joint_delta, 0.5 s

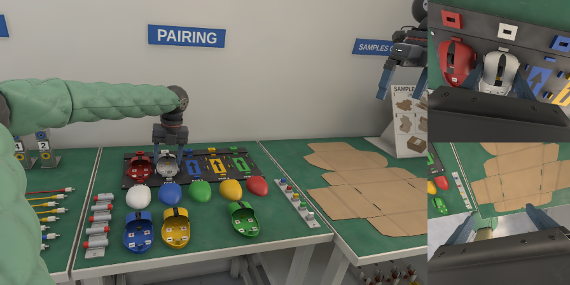R joints -16 126 25 111 124 -83 32, 644 -439 332, 0 0 -100, 0 -100 0, 110. L joints 97 28 -106 81 96 -84 48, 903 126 28, -3 10 -99, -7 -99 -10, 63. Torso joints 529. Base. Camera 123 217 494, 85 -27 -45, -26 -96 8

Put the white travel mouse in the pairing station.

L490524512515512550492493 B500500500
